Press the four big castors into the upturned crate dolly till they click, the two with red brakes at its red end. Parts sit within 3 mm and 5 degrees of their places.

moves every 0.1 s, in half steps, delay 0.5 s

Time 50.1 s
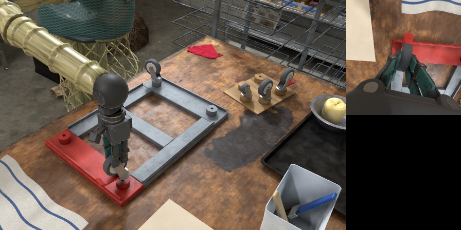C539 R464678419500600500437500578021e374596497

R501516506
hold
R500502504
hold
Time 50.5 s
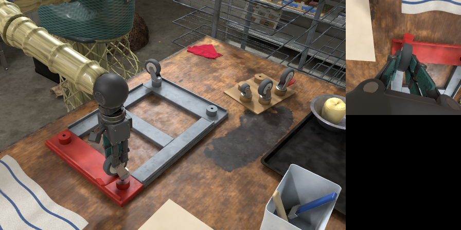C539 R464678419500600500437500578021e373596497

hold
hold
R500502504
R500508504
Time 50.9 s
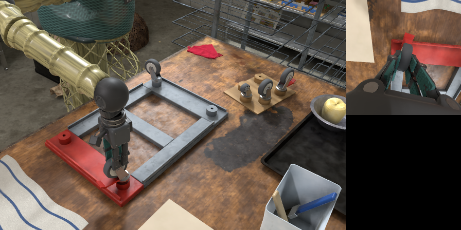C539 R464681419500600500437500578021e374597497

R500510504
R500510504
R501508506
R501508506
R500510504
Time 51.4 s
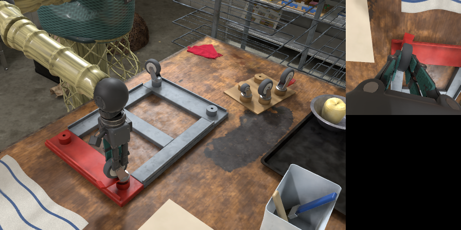C539 R464681419500600500437500578021e374597497

R500514504
R499518503
R499524503
R499528503
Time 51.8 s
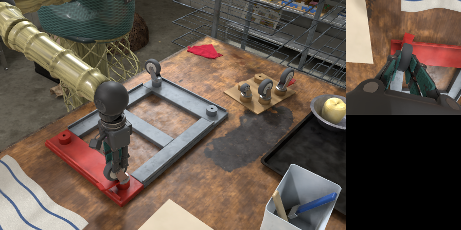C539 R464684419500600500437500578021e374597497

R499534503
R499538503
R498542501e506528494
R498508492502500499500e505508497
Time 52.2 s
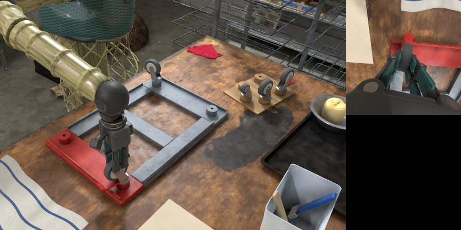C539 R464684419500600499438500578021e375597497

hold
hold
hold
R493506495
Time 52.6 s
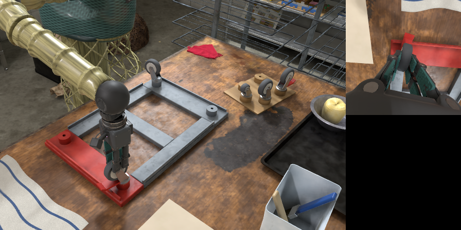C539 R464684419499600498438501578021e376598497

hold
hold
R496502497
R502498499
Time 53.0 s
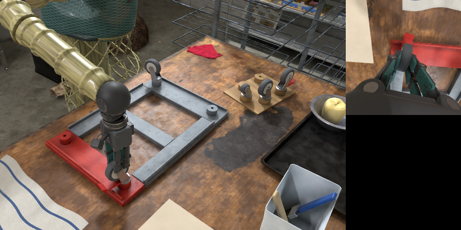C539 R465684419500600499437501578021e377599496

R503496501
R503494501
R503492501
R505492502
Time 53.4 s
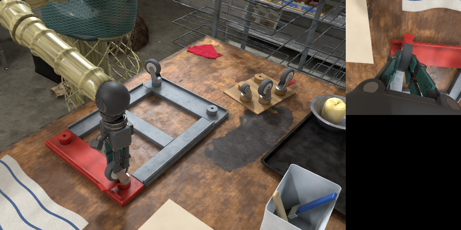C539 R464684419500600499437501578021e376599496

hold
R504492503
hold
hold
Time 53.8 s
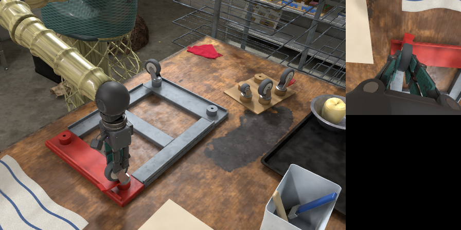C539 R464684419500600499437501578021e376598496

R503498505498502501534
R503502505
hold
R503496505500500500500
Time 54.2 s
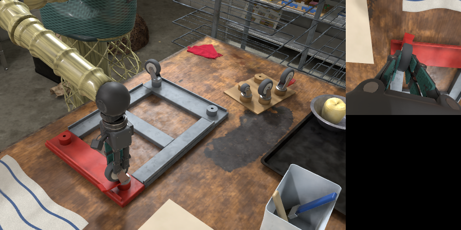C539 R465684418500600499437501578021e376598496

R501480506
R502468508
R502460508
R507458512
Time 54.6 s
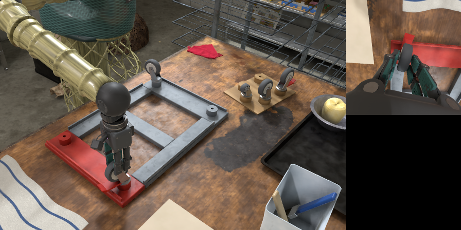C539 R465685418499600499438501578042e376597496

R522464524
R542474541
R556484554e526498497
R565492562e530498497
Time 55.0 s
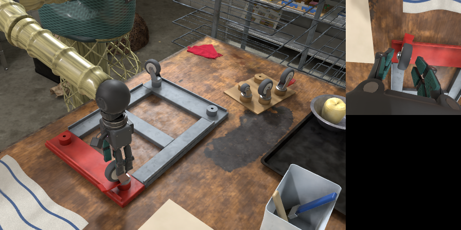C539 R465681418500600499438501578056e376596497

R574496569e538498495
R580500573
R581504574
R581506574
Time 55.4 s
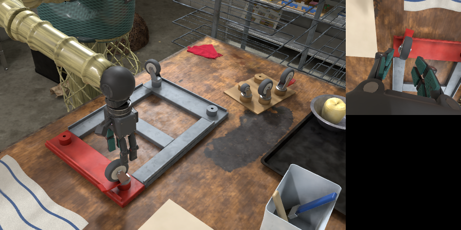C539 R469674422500600499438501578056e376592498

R580506573e551500498
R581506570e552502499
R579508567e555500500
R578508565e556496504
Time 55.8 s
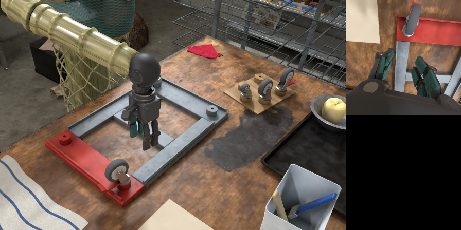C539 R485673436499600498438501578056e384588498

R574510562e556494506
R573512560e561494508
R572512559e563490512
R574508565e567490514
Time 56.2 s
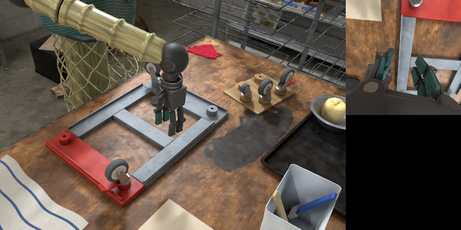C539 R504673453499600498438501578056e397584498

R581500574e567488519
R584498580e575490521
R585500577e576494523
R582502572e572496525
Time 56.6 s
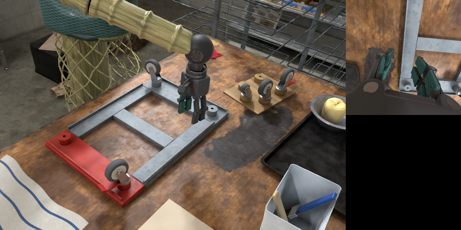C539 R522674469499600498437501578056e412581500

R577508567e572498527
R576506566e572500529
R579502571e574502533
R581502574e576504536
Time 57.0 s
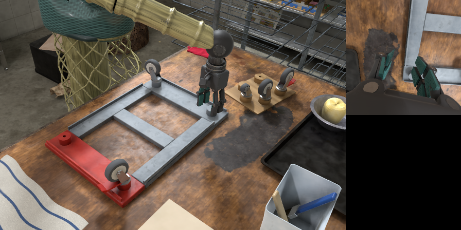C539 R539676483499600499438500578056e428579504

R582502576e578506540
R580504573e577506542
R578504569e574510544
R579504571e573514547
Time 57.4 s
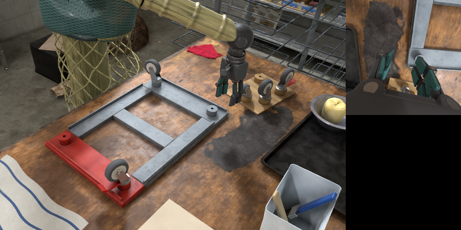C539 R557677498499600499438500578056e446578510

R579504571e571518548
R578504569499500498500e570518551
R567502561e560514547
R553502548e549514540
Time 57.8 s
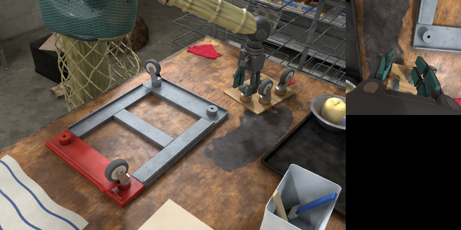C539 R576678515499600499438500578056e463580519

R540500535e534512529
R528502526
R517502514
R508498507
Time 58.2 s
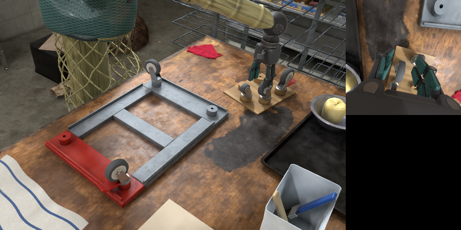C539 R593679530499600499438500578056e480583530

hold
hold
hold
R499500498
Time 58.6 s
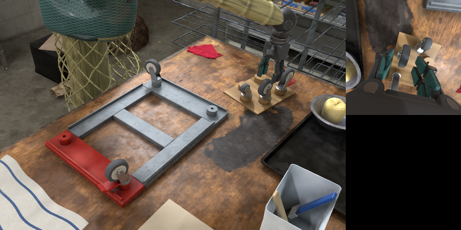C539 R603679538499600499438500578056e489586537

hold
R499500498
R497500495
R497498495
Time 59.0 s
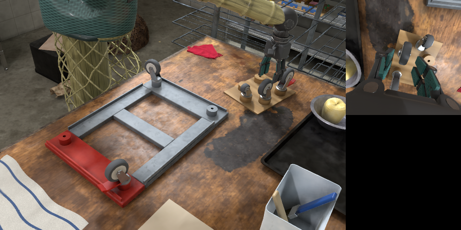C539 R604679539499600499438501578056e490586538

hold
hold
hold
R499516503
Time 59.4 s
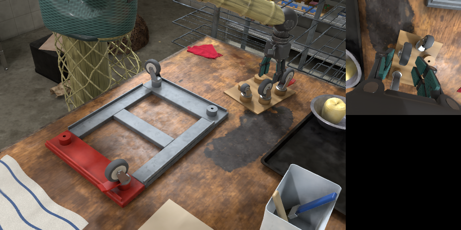C539 R604679539500600499438501578056e489586538

R497530504502500499500
R496536505
R496532505
R497520504
hold
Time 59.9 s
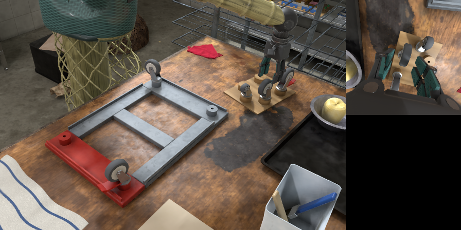C539 R603679538500600499438501578056e489587537

hold
hold
hold
R501498502
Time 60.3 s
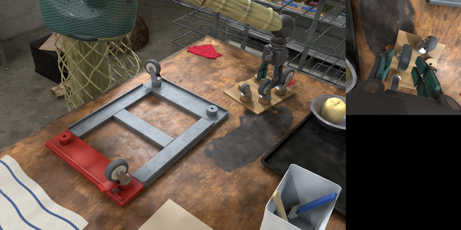C539 R603686539500600500438500578056e489589537

hold
hold
hold
R501500502500502500460
R501500502500502500460
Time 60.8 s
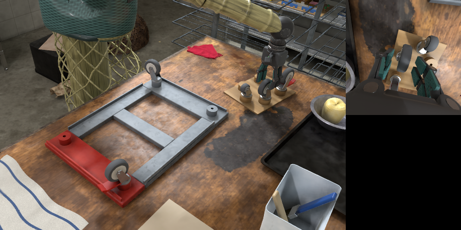C539 R603687539500600500438500578056e490589537

R500500500500500500460
R500500500500498500463
hold
hold
R498494501
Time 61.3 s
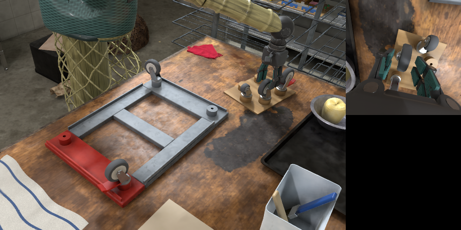C539 R603687539500600500438500579048e490589537

R498484501
R500470500e494492497
R500458500
R493450495
R480446484
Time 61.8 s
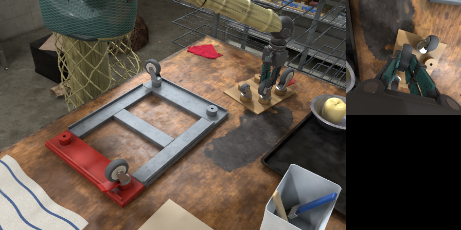C539 R603687539500600500438500578021e490589537

R462456468
R446472454e446476459
R430486447e434480449
R417496443e425482445
